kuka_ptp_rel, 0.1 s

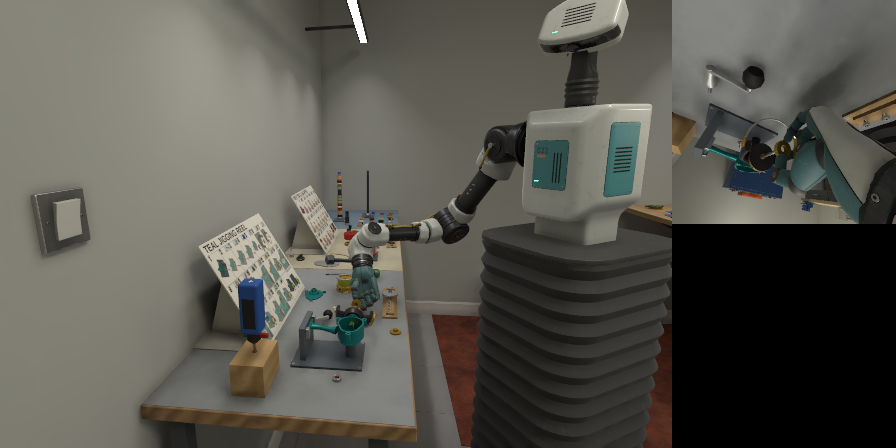R joints -1 38 100 86 -71 125, 442 -246 869, 51 86 -1, -15 8 -98, 11, tips 18 28 107, 18 64 108, 6 45 62, -10 42 56, -22 42 51. Torso joints 390. Base. Camera 852 628 1300, -37 -91 -21, -92 38 -2

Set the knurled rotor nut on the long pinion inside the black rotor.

PTP_REL {A1 0.53, A2 -1.16, A3 -0.06, A4 -0.98, A5 -0.37, A6 0.17}
GRIP(0.0)
